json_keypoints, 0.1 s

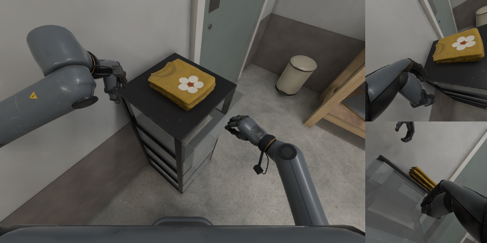R 482 -188 845, 54 39 -74, 59 45 67, 0, tips 16 42 124, 24 53 125, 6 51 124, -13 52 121. L 488 195 1041, 0 -1 -100, -100 0 0, 47, tips 17 -15 124, 26 -78 124, 6 -79 125, -15 -78 121. Base. Head 0 55. Camera 122 0 1404, 57 0 -82, 0 -100 0
{"right": {"points": [417.2, -235.2, 934.5, 476.0, -192.6, 838.5, 487.8, -183.5, 851.8], "thumb": [16.2, 41.7, 123.5], "index": [24.0, 52.6, 124.7], "middle": [5.6, 50.6, 124.1], "ring": [-13.0, 51.6, 121.3]}, "left": {"points": [488.9, 196.9, 1161.5, 455.0, 195.1, 1041.6, 521.8, 195.3, 1041.4], "thumb": [16.9, -15.0, 123.6], "index": [26.4, -78.1, 124.5], "middle": [5.6, -78.5, 124.9], "ring": [-15.4, -78.3, 121.1]}, "base": [0.0, 0.0, 0.000], "head": [0.001, 0.959]}

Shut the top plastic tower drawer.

{"right": {"points": [421.3, -230.2, 934.4, 480.1, -187.6, 838.3, 491.9, -178.5, 851.7], "thumb": [17.1, 45.4, 122.1], "index": [23.9, 50.3, 123.9], "ring": [-13.6, 52.3, 121.2]}, "left": {"points": [489.0, 197.3, 1161.3, 455.0, 195.4, 1041.5, 522.0, 195.7, 1041.2], "thumb": [17.0, -14.8, 123.5], "index": [26.4, -78.1, 124.4], "middle": [5.6, -78.7, 124.5], "ring": [-15.4, -78.3, 121.0]}, "head": [0.003, 0.959]}
